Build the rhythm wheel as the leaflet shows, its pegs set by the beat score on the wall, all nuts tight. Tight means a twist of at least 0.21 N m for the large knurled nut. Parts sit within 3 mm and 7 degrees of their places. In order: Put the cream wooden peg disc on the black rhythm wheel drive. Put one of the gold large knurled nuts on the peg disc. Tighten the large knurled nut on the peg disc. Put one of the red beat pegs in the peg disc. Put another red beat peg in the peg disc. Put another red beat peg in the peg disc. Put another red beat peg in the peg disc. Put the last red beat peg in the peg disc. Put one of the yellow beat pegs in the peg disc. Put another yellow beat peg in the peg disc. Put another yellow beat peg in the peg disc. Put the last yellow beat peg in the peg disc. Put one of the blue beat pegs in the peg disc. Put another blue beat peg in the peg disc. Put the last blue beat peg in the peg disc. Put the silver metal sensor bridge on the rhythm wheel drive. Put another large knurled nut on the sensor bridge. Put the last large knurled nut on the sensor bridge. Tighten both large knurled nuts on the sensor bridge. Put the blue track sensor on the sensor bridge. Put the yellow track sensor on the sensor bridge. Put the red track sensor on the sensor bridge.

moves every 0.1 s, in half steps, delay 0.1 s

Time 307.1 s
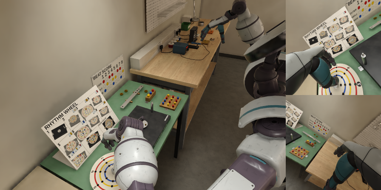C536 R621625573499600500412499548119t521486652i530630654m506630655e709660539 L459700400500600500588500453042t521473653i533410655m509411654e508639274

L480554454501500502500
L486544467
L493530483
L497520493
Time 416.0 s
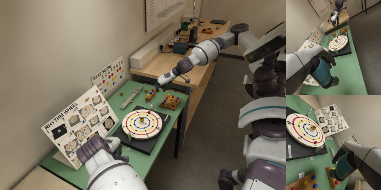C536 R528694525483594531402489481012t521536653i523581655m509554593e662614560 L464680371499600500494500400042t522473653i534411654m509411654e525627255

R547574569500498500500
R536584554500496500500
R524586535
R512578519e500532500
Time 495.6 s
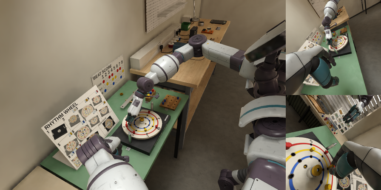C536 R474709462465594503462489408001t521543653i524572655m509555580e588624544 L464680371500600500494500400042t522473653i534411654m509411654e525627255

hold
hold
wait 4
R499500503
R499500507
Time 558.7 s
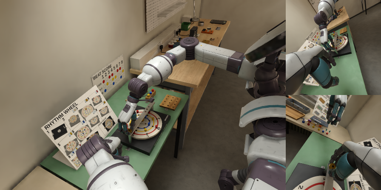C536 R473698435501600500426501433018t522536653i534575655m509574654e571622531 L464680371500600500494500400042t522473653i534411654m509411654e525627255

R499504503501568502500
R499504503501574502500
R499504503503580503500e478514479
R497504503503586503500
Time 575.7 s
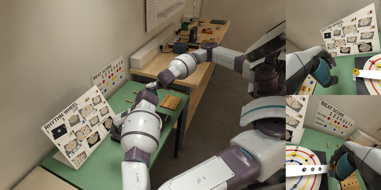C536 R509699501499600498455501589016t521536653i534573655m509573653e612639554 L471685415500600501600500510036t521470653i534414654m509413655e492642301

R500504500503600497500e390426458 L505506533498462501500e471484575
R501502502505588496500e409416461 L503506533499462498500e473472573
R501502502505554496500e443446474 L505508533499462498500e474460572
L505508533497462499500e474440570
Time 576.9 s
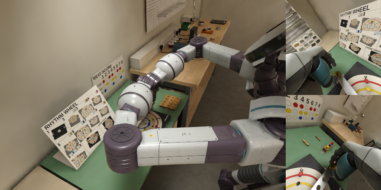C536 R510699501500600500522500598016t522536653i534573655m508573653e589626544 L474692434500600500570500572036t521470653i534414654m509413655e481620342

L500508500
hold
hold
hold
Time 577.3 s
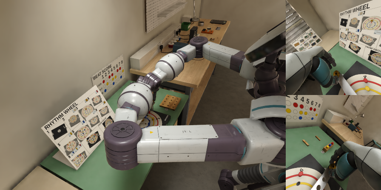C536 R509699501500600500522500598016t522536653i534573655m508573653e589626544 L474693434500600500570500572036t521470653i534414654m509413655e481618344

hold
Rt502511497i499494498m500497499
Rt500503500i500499500m500499500
Rt500499500i500501500m500501500
hold
R501504502t500500499i500501500m500501500
Rt501500500i500502500m500502500
Rt501497500i500504500m500505500
Rt500493500i500510500m500510500
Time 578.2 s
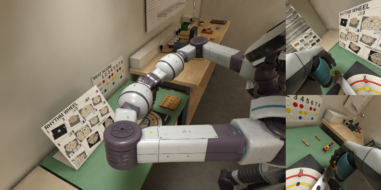C536 R510699501500600500522500598021t521533653i534575655m508574654e590626544 L474693434500600500570500571036t521470653i534414654m509413655e481618344

Rt500492500i500511500m501510501
Rt500496500i500508500
Rt500501500
Rt500503500
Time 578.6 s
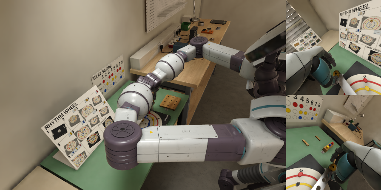C536 R510699502500600500522500598039t521526653i534586655m509585654e590626545 L474693434500600500570500571036t521470653i534414654m509413655e481618344

R500500500500488500500t500503500m500501500e507482506 L501504502
R500500500500454500500e527466517 L503518503e500486511
R503500501499420498500 L506530504e500476515
R505500502497404499500e580468540 L505530502e500478515
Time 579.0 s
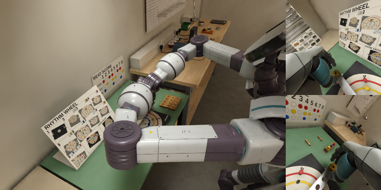C536 R509700501500600500509500600037t522529653i534586655m509586654e591623546 L474695434500600500570500571036t521470653i534414654m509413655e481617344

R508500503498400501500 L504526500e501490513
R505498502499400503500 L500514500e501494506
R503500501498400501500
R503502501496402500500e608492534
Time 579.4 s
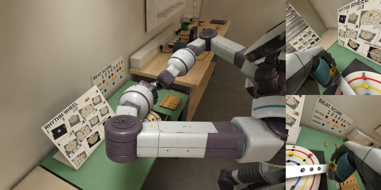C536 R510699502501600501444500583036t522529653i534586655m509586654e608617553 L475700435500600500570500572036t521470653i534414654m509413655e481614347

R501500502496402502500
R502500504496406502500e584488518
R502502504496412502500
R499498503494424502500
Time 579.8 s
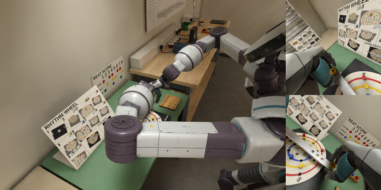C536 R511700502502600502404501528036t522529653i534586655m509586654e626616559 L475700434500600500570500572036t521470653i534414654m509413655e481614346

R499500503494434501500e525484502
R499500503496438500500
R501500502497440499500i500497499
R504502498497442499500i500495499
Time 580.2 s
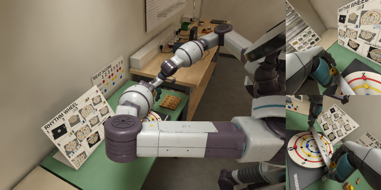C536 R510699502500600501402501479038t522529653i534590655m509586654e632612559 L475700435500600500570500571036t521470653i534414654m509413655e481614347

R504502494496442500500i501492499e486498497
R505500491495440498500i501490498
R506500489497434497500i503488498
R511500484497428497500i504486498e465536495
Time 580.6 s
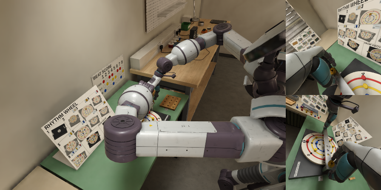C536 R509699504499600501417500444040t521529653i530594655m509586654e630612559 L474700435500600500570500571036t521470653i534414654m509413655e481614347

R514500483496422495500i506485497e453536492
R519498479497410493500i507484497e435538486
R525498476497396493500i508483497e417538479
R530498474496388491500i509482497e405528471
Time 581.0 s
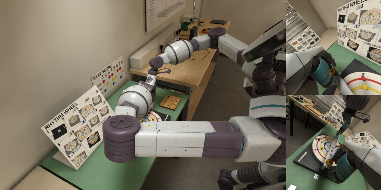C536 R505699505497600502452500412039t521529653i527592655m509586654e621618558 L474701435501600500570500572036t521470653i534414654m509413655e481614346

R522498486498388494500i505491498e393518463
R503500497499394494500i501494499e392510457
R491504499501396493500i499504501
R490502498502398495500i498509502e401498451
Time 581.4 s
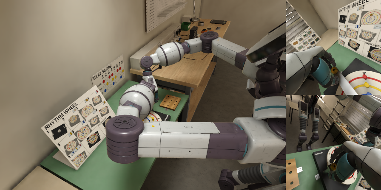C536 R510699502498600500524500403031t521530653i536576652m509586654e604622552 L476699434500600500570500571036t521470653i534414654m509413655e481614346

R496502495502400495500i498509502e410492452
R499496494503400497500i499507501
R499496494503412497500i499503501e437488460
R499498498503446497500
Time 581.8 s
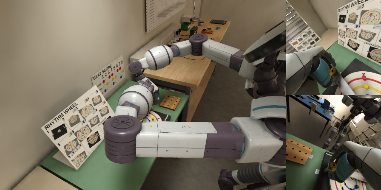C536 R509699501499600499581500442036t521530653i534585654m509586654e587622543 L475700434500600500570500572036t521470653i534414654m509413655e481614346

hold
R501502502
hold
hold
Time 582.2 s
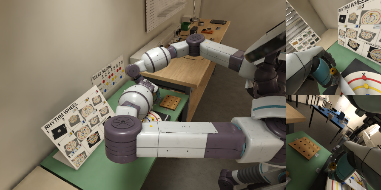C536 R509699501500600500593500462036t521530653i533587655m509586654e582621540 L475700434500600500570500571036t521470653i534414654m509413655e481614347

hold
hold
hold
R500498500
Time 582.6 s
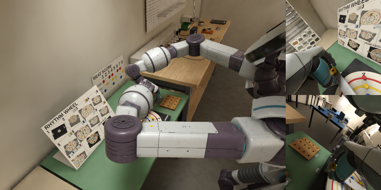C536 R509699501500600500593500462036t521530653i533587655m509586654e582620540 L475700434500600500570500572036t521470653i534414654m509413655e481614346

R499496498
hold
hold
hold
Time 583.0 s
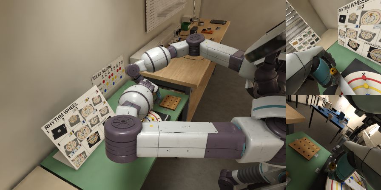C536 R509699501500600500593500462036t521530653i533587655m509586654e582620540 L475700434500600500570500572036t521470653i534414654m509413655e481614346

Rt500501500i500497500m500499500 Lm500503499
Rt500505500i500494500m500495500 Lt500496500i500504500m500506499
Rt500508500i500494499m500492500 Lt500492501i500507501m500506500
Rt500509500i500494499m500495500 Lt500490500i500510500m500505500
Rt500503500i500494500m500495500 Lt500496500i500504500m500499500
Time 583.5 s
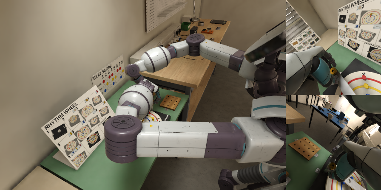C536 R509699501500600500593500462028t522534653i533582655m509582654e582620540 L475700434500600500570500572029t521467653i534417654m509418654e481614346

Rt500503500i500501500m500496500 Lt500496500i500504500m500499500
Rt500504499i500499499m500497499 Lt501494498i499503499m500505498
Rt501516495i499493497m500493497 Lt502482494i499509497m499511496
Rt502521493i499490497m499491496 Li499509497
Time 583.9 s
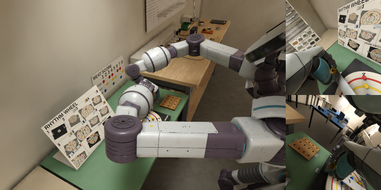C536 R509699501500600500593500462021t522538653i534580654m509578655e582620540 L475700434500600500570500572021t521461653i534422655m509418654e481614346

Lt501483495i499509497
R501498502500506500500i498490497m499490496 L500498500500506500500t501482494i498509497m500510497
R503500501501540502500i498489497 L500498500500540500500t501481494i498510497
R503502501501578502500e548508531 L500498500500576500500t502480493m500511496e505476441
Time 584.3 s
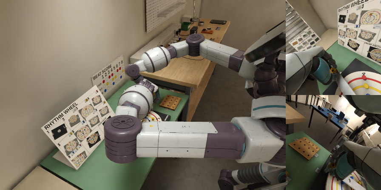C536 R508699501500600500592500461017t522541652i534579654m508576654e582620540 L475700434500600500571500571017t522459652i534423654m508421654e481614346

R503502503499598503500m500493497 L502498499501598502500t502479493i499510497
R503504503498602501500t503522493i498489497m500492497e581506546 L502498499501602502500t503476492i499511497m499512496e514474400
R504504500498604501500t504525491i498488496m500491496 L499498498503602501500t503474491i498512496m499513495
R504502500498604501500t505527490i498487496m500489495e599498547 L499498498502602499500e525486387
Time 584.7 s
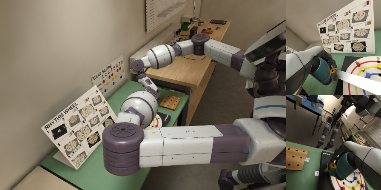C536 R509699501500600501553501415016t520540652i534578654m508576653e594622547 L475700434500600499599500517017t521459652i534424654m509421654e482609332

R504504500499604503500t505526490 L499500498502604499500t503475491i498510496m500512495
R506504499499602503500t506526491i497488497m500490496e604488538 L497498499502602499500t502477492i499509497m500511496e533492399
R506504499499594503500t506525491 L497498497504594498500t502479493m500510496
R506504498499586503500t506524492i497489497m500491497e581474522 L497498499504584498500i499508497e521484439
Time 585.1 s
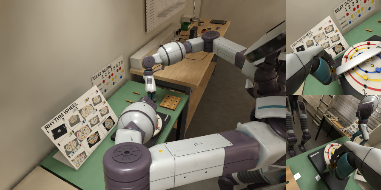C536 R509699502501600501483501401015t519541652i534577654m509575653e613621555 L475700434500600498585499448016t521460653i533424654m508422654e487607312

R506504498499576503500t506521493i498490497m500492497 L496500500504574498500t501480493m500509496
R504504498499564503500t506520494i498491497m500493497e535486507 L496500500504562498500t501481494i499507498e512470482
R504504498499554503500t506518494i498492497m500494497e535470507 L496500502503552497500e505458502
R504504498499550503500t505517495m500494498 L496498502501548497500t501478493i498508498
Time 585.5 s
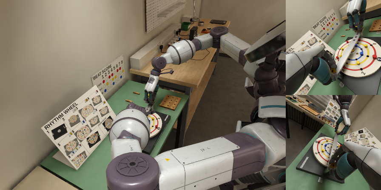C536 R510699502501600500434501425016t520540652i534577654m509576653e626616559 L475700433499600499546500411017t522460653i534425654m509422654e491603303

R504504498501548502500 L494498502501548497500
R506504498501548502500t505520493i498490497m500493497 L494500502502548499500e498520494
R505506496502548499500t505522493i498489497m500491497e517504504 L494498502500548500500t501480494e494556485
R503506497502548499500m500491496e515526504 L495498504499546498500e492580491
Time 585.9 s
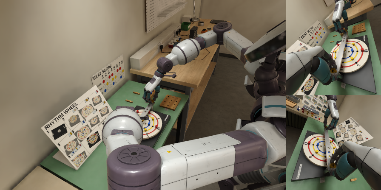C536 R510698501500600500413500451016t520541652i533578654m509576654e630609559 L475700433499600500514500401017t522461653i533424654m509422654e491600304

R503506497502550499500t506522492i498488496m500490496 L495498504501548497500t500481494i499507498m500508497
R503506497503554501500 L495498504501554497500m500507497
R503506497503562501500 L497500503502560499500t499481494
R501504497501566502500t505521493 L497500503500566500500t499483495i499506498
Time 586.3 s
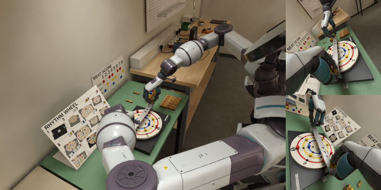C536 R510699501500600500401500485016t521541652i534578654m509576654e632613559 L475700433499600500479500402017t522461653i533424654m509422654e490613303

R500504496500576500500e457514492 L495500504499574498500m500506498e479532557
R500504496502586499500 L496500506499584498500
R500504496504594498500e413508479 L496498506499594498500e473520590
R498502494504600498500 L498500505497600499500
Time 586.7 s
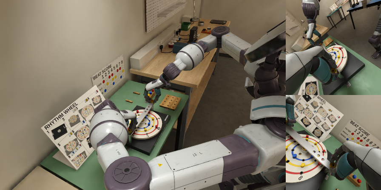C536 R510699501500600499407500537016t521541652i534578654m509576654e626616559 L475700433499600501433500426018t522461653i534424654m509422654e486620313

R498502494504602498500e386508464 L499500507497602499500e476504611
R498502496504604498500 L499500509496602500500
R497500497504604498500e389516454 L501500508496602500500t498485495e487488612
R496500495504604498500e390488447 L501500508496604502500e491478606
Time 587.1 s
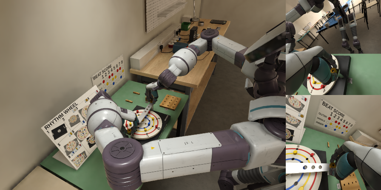C536 R510699500499600498454501589016t522541652i534578654m509576654e606619553 L474700433500600501401500487017t522460653i534423654m509421654e482622332

R497500497504578498500e415464454 L503500507496604502500i499506498e496476593
R497498499503538497500m499492497 L503500507496602502500i499507498e500482581
R499498498503510497500 L505500507496578502500t498483495m499508497e501484558
R500500500 L505500507496540502500t498483494i499508497m499509496
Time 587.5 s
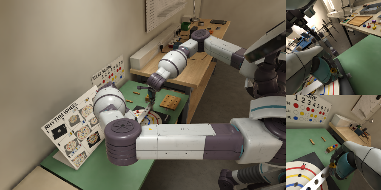C536 R510699500499600499505501600016t521541652i534578654m509576654e591616545 L474700434500600502417499556017t522460653i534423654m509421654e481619350

Rt504517495i498489497m500493498 Lt498482494
Rt504513496i498491497m501495498
Ri498492498 Lt499482494m500510496
Rt502506499i499496499m500498499 Lt499491497i499504499m500505498
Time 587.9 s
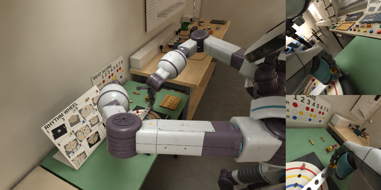C536 R510699500500600500506500600016t522541652i534579654m508576654e590616545 L474700434500600500429500570017t522459653i534423654m509421654e481617353

Rt499500500i500499500m499500500 Lt501500500i500500501m500501500
Ri500501500 Lt500501500i500499500m500499500
R500500500t500500499m500501500
Rt500500499i500501500 Lt499501500i500499499m500499500
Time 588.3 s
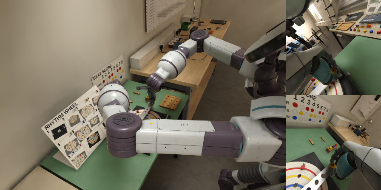C536 R510699500500600500506500600019t521539653i534580654m508577654e590616545 L474700434500600500429500570020t523461653i535422655m509420654e481617353

Rt501499500i500501500m500502500 Lt499501500i500499500m500499500
Rt500494500i500505500m500507500 Lt499506500i500495500m499494500
Rt500490501i500508500m501510500 Lt499509500i499492500m500494500
Rt500492501m501508500 Lt499508500m500496500
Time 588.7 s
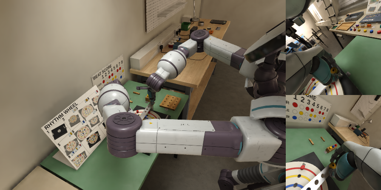C536 R510699500500600500506500600023t521537652i534582654m508580654e590616545 L474700434500600500429500570024t522463653i535419654m509418654e481617354

Ri500502500m501503500 Lt499504500i499497500
Lt500501500
Ri500498500
R501500502498476501500 L500500500500474500500
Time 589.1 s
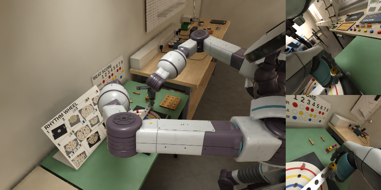C536 R510699500500600500506500600037t521529653i534587654m509587654e590616545 L474700434500600500428500570037t521470653i534413654m509413654e481617354

R501502502498436501500e553480527 L499500498500436500500e499514461
R505502502500406500500 L498500496500408500500e500512439
R506498499500396500500 L501498497502398499500
R505498502498396501500e610488544 L501498497504396498500e504508409
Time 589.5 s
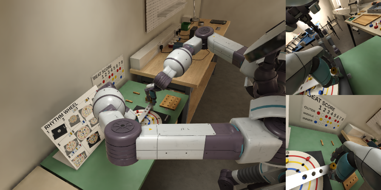C536 R510699500501600501460500592037t521529653i534586654m509587654e598612549 L474700434499600499405499531037t521471653i534414654m509413654e481619347

R503502503496396500500 L501500497504396498500
R502502504496398500500e608494534 L499498498504398498500e513498399
R502500504496402502500 L501500497504402498500
R502498504496408502500e575488518 L499496498504410498500e520490409
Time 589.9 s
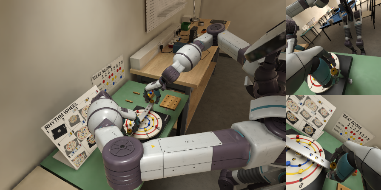C536 R510699500502600501410501543037t521529653i534586654m509587654e618610556 L474700434499600498408499460037t521470653i534414654m509413654e482620329

R502500504496418502500 L501500497504420498500
R500500504496426502500e532474504 L500498500504428498500e520480430
R500502504496434500500e513464499 L500500500504434500500
R500502504496442500500 L500498500504442500500
